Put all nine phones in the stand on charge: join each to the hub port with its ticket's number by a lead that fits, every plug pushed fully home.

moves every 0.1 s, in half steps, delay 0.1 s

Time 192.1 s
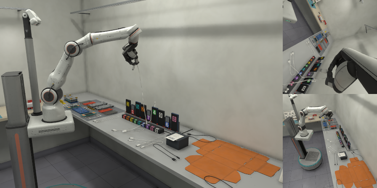C514 R486547676537587533434499575000t524556655i526574657m510564590r486561580l469560572e387514632

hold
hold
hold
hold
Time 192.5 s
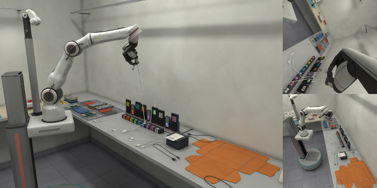C514 R486547676537587533434499575000t524556655i526574657m510564590r486561580l469560572e387514632

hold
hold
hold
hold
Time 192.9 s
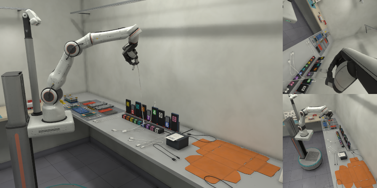C514 R486547676537587533434499575000t524556655i526574657m510564590r486561580l469560572e387514632

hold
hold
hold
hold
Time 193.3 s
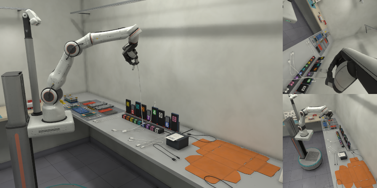C514 R486547676537587533434499575000t524556655i526574657m510564590r486561580l469560572e387514632

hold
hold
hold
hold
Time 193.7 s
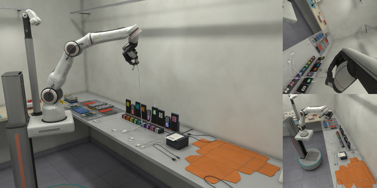C514 R486547676537587533434499575000t524556655i526574657m510564590r486561580l469560572e387514632

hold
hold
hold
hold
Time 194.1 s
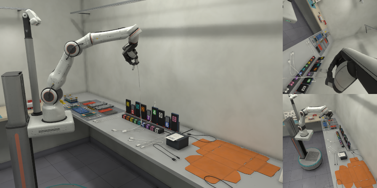C514 R486547676537587533434499575000t524556655i526574657m510564590r486561580l469560572e387514632

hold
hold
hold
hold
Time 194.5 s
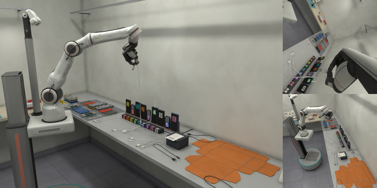C514 R486547676537587533434499575000t524556655i526574657m510564590r486561580l469560572e387514632

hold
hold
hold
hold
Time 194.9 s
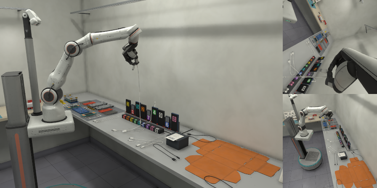C514 R486547676537587533434499575000t524556655i526574657m510564590r486561580l469560572e387514632

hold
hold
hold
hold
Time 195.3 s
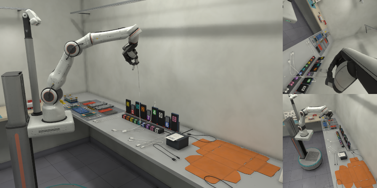C514 R486547676537587533434499575000t524556655i526574657m510564590r486561580l469560572e387514632

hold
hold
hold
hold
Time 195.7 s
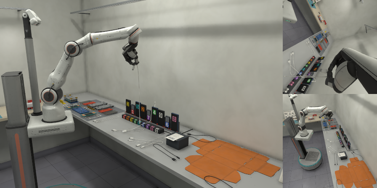C514 R486547676537587533434499575000t524556655i526574657m510564590r486561580l469560572e387514632

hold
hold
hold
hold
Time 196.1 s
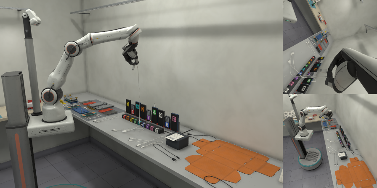C514 R486547676537587533434499575000t524556655i526574657m510564590r486561580l469560572e387514632

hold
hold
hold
R487498506500502500500
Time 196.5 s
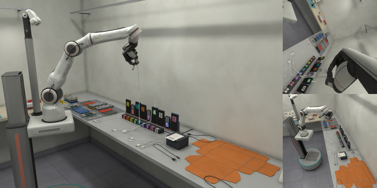C514 R486547676537587533434499575000t524556655i526574657m510564590r486561580l469560572e387514632

R476498516503504504500
R462498530503508506500
R452500540503510508500
R436504555503510508500
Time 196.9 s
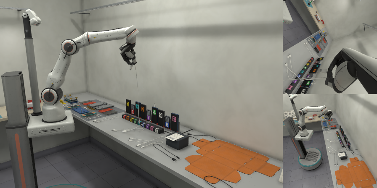C514 R481548680536588533438496578000t524556655i526574657m510564590r486561580l469560572e382511633

R421508565503512508500
R409512575501510508500
R401516580501508506500
R400520583
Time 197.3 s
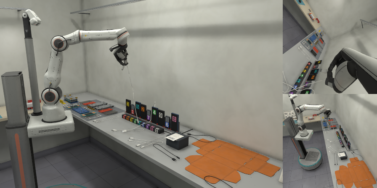C514 R464550695533589530445492583000t524556655i526574657m510564590r486561580l469560572e365505635

R398522583500502500500
R400522583500500498500
R400524583500496498500
R401526580499492496500
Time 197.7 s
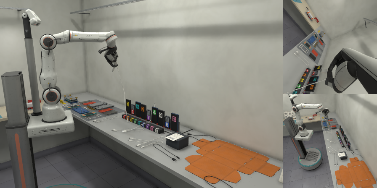C514 R442556713535589528446494584000t524556655i526574657m510564590r486561579l469560572e347503634

R402528582501490494500
R403526578503488493500
R408526573503486493500
R425522561501488494500
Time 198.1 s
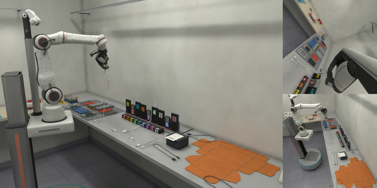C514 R422562731537588529441498580000t524556655i526574657m510564590r486561579l469560572e338503628

R439518550501490496500
R455512535504490497500
R471506523
R485502510502496500500
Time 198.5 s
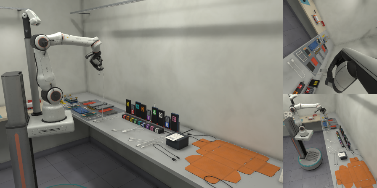C514 R410566741539587532435501576000t524556655i526574657m510564590r486561579l469560572e337503625

hold
hold
hold
hold
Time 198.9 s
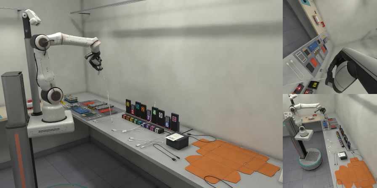C514 R409566742538586533434501576000t524556655i526574657m510564590r486561579l469560572e337503625

hold
R502500498
hold
R502498498
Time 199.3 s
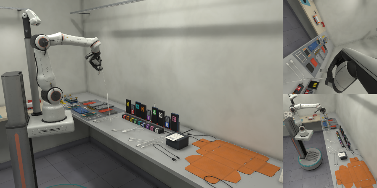C514 R409567742538586533434501575000t524556655i526574657m510564590r486561579l469560572e337503625

hold
R500498498
hold
hold
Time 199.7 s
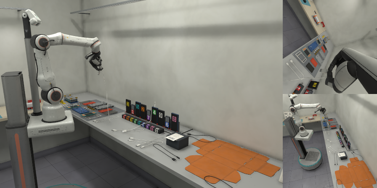C514 R409567742538586533434501575000t524556655i526574657m510564590r486561579l469560572e337503625

hold
R506516499504502501500
R511538504509504503500
R520560509512504502500
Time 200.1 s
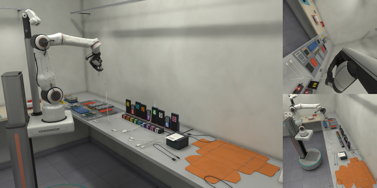C514 R410569743538586534435499576000t524556655i526574657m510564590r486561579l469560572e337503625

R527578516516506501500
R538594524516508499500
R547606531515510496500
R557610540511510490500
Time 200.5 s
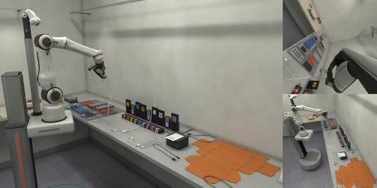C514 R416587748539582541439490579000t524556655i526574657m510564590r486561579l469560572e341503630

R562606545508510485500
R567602550505508481500
R567600550501506480500
R565600554499502478500
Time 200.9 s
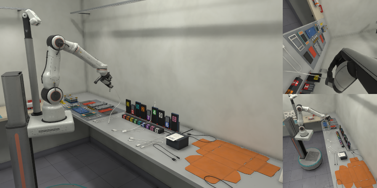C514 R431610758550576541443493582000t524556655i526574657m510564590r486561579l469560572e356504643

R563598553496500476500
R561602551492500475500
R556604548490498475500
R553606542490496475500
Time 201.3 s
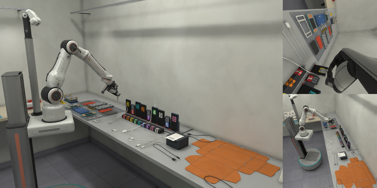C514 R445633770562569537444507582000t524556655i526574657m510564590r486561579l469560572e372512662

R553608530490496477500
R557604505491496481500
R562594484494496485500
R558572469498498490500
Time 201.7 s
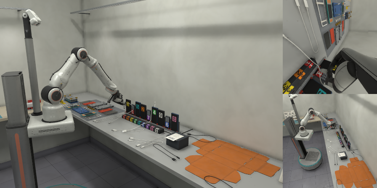C514 R458656774571563533444523579000t524556655i526574657m510564590r486561579l469560572e385526677

R545554467
R531534477
R520522489
R510510496
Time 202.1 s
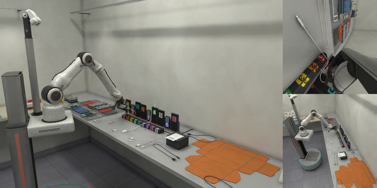C514 R467667769572561533444524579000t524556655i526574657m510564590r486561579l469560572e394534679

R504504497
hold
hold
hold
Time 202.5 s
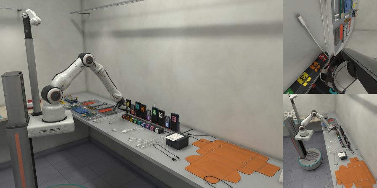C514 R468668769572560533444524579000t524556655i526574657m510564590r486561579l469560572e395536680

hold
hold
hold
hold
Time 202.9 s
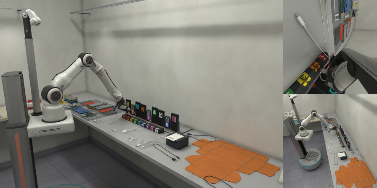C514 R468668769572560533444524579000t524556655i526574657m510564590r486561579l469560572e395536680

hold
hold
hold
hold
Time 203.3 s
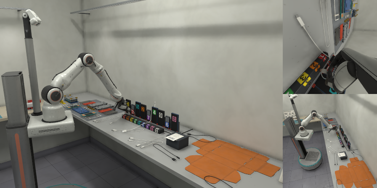C514 R468668769572560533444524579000t524556655i526574657m510564590r486561579l469560572e395536680

R504496499497500507500
R509496503492500515500
R513498504491500518500
R512498502491502518500
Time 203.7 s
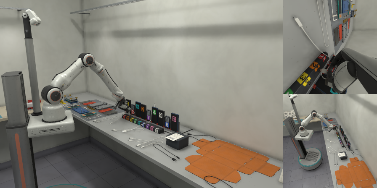C514 R469668769568566531442523578000t524556655i526574657m510564590r486561579l469560572e396536680

R512498502491502518500
R512498502493500517500
R509502503496500511500
R504506501
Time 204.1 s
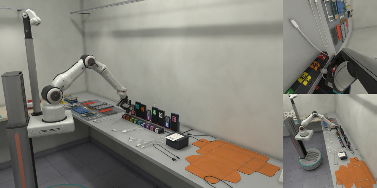C514 R472669770559576526440521577000t524556655i526574657m510564590r486561579l469560572e399540680

R501506504
R501504504
R500502502
R500500500
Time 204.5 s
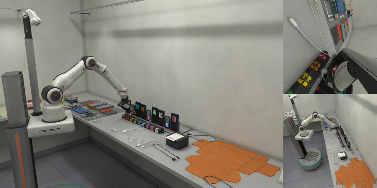C514 R472671771559577526440521577000t524556655i526574657m510564590r486561579l469560572e400542681

R500500500500500500500
hold
R495500495507496493500
R492502489516494485500t501507496i501494496m500500498r499501499
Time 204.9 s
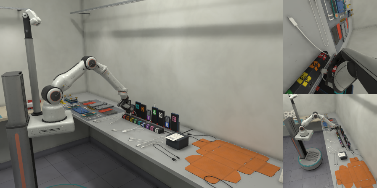C514 R473671772559576526440521577000t524556655i526574657m510564590r486561579l469560572e400542681

R492502485520494483500m500500499
R492502485520494483500t501508496i501493496
R492504485519492481500i502492496
R494504485521492480500t502509496i502491495
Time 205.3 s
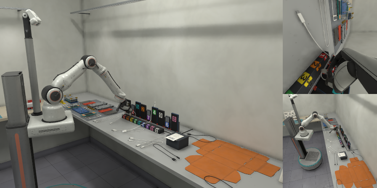C514 R471671770566564539438518577000t524556655i526575657m510564589r485561579l468560572e400541679

R495506483532494483500t502510495i502490494
R501506482542496483500
R505506483548498484500
R506506485546498485500
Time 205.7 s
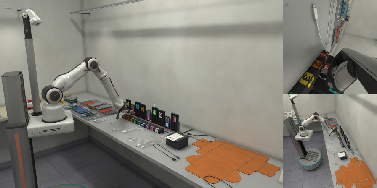C514 R471670768572543555437506577000t524557655i526575657m510564589r485561579l468560572e405545678

R502504488530498487500
hold
R499500496504500497500
Rt502508496i502491495
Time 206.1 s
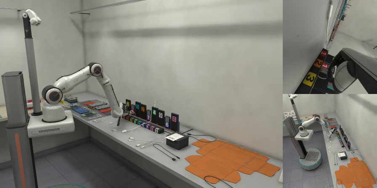C514 R472670767573528562436496577000t524557655i526575657m510564589r485561579l468560572e411554678

Ri502492496
Ri502491495
Rt502510495i502490494
R498506498498502498500
R498512498495506497500
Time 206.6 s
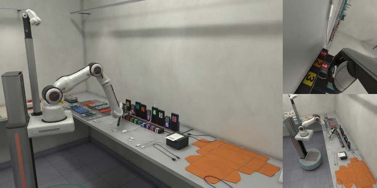C514 R472670767574527562436496577000t524556655i527575657m510564589r485561579l468560572e411554678

R498516498496506499500
R500518498498504500500
R499520496
R499522494
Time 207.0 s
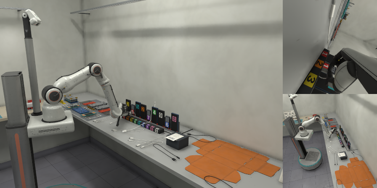C514 R472671768576527559439498579000t524556655i528575657m510564589r485561579l468560572e410555679

R499524494
R499522496498502502500
R499516496
R499510494
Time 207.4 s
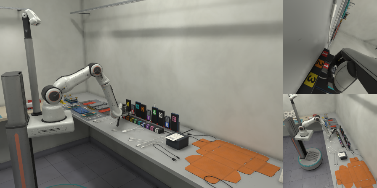C514 R472671767576527559439498579000t523556655i528575657m510564589r485561579l468560572e411555679

R499502494
R499496496
R499494496
hold
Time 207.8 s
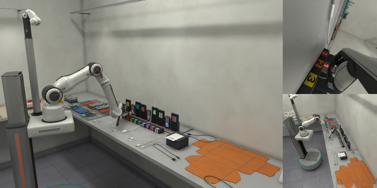C514 R472671767576528559439498579000t524556655i528575657m510564589r485561579l468560572e410554679

hold
Rt501506497i500495497
Rt500501500i500499500
Rt500499500i500501500
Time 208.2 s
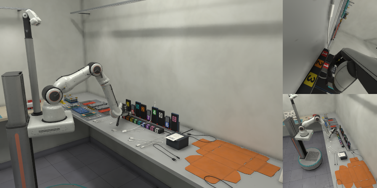C514 R472671767576528559439498579000t524556655i528574657m510564589r485561579l468560572e410554679

Rt500498500i500502500
Rt500494500i499507500m500498507r500499502l500499502
Rt500493499i498509499m500497510r500497509l501497507
R498498498m499498510r500498506l501498505
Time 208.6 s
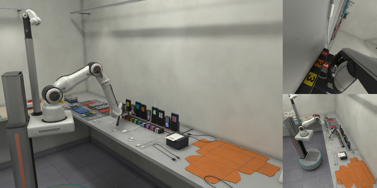C514 R472671767576528559439498579000t524553655i527578657m510563591r485561580l468559572e410554679

Rm499500508r501496506l501498507
Rm499502505r501497505l500500504
Rm500500503l500500504
Rm500500503r500500503l501500502
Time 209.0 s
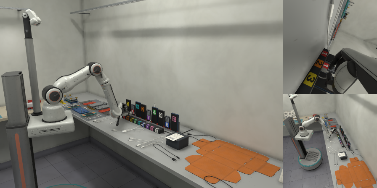C514 R472671767576528559439498579004t524548654i526585656m509561603r486556589l469556581e410554679

R497496496m500500502
R493494493r500501502l501499501
R488490490l500499501
R481480485r499501502l500499501
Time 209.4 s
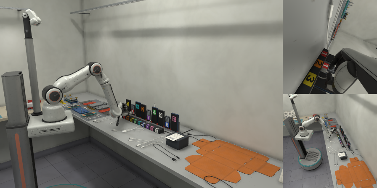C514 R471670767576528559439498579004t524548654i526585656m509561605r486556592l470556583e410553679

R472464476
R463458471498500511500
R464460475492502528500
R471468482486502541500
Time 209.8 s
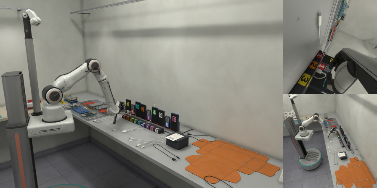C514 R465664762575530558439497579004t524548654i526585656m509561605r486557594l469555584e406545676

R476478490481502548500
R481488493479504548500
R479494497477506546500
R477496498475506545500
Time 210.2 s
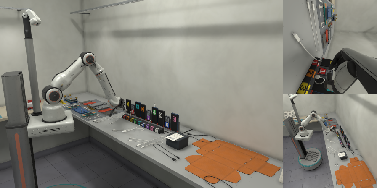C514 R459662759562560551444488582004t524548654i526585656m509561605r486557594l469555584e399533671

R477498496476508540500
R477500494477508534500
R475500496476504530500
R473500496476502528500
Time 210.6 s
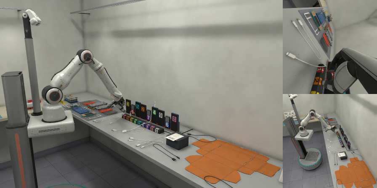C514 R453663758543583535452488587004t524548654i526585656m509561605r486557594l469555584e395529670

R473502496475502524500
R473502496475500522500
R473502496475498520500
R473504494472496517500
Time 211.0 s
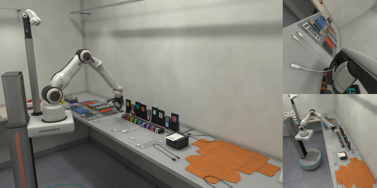C514 R447665757527595519454495589004t524548654i526585656m509561605r486557594l469555584e394529672

R473504496470492515500
R471504498465488512500
R473506498460486506500
R474504500460486502500
